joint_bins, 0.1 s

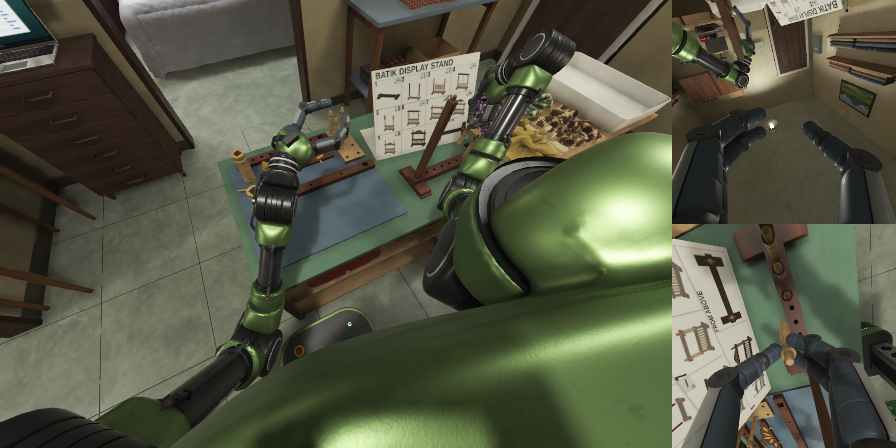R joints 56 47 89 28 -102 152, 476 -705 198, 3 0 -100, -97 23 -3, 5, tips 0 -10 145, 12 11 146, -12 14 147. L joints -41 13 123 -14 -26 -83, 492 -222 362, 24 -94 23, 91 30 27, 39, tips 0 29 145, 12 -28 146, -12 -27 146. Torso joints 485. Base. Head -26 61. Camera 92 -32 673, 43 -21 -88, -43 -90 0

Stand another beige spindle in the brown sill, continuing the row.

128 126 125 125 131 127 0 128 128 128 128 128 128 128 128 128 128 128 128 128 128 128 80 128 128 128 128 128 128 128 128 128 128 128 128 128 128 128
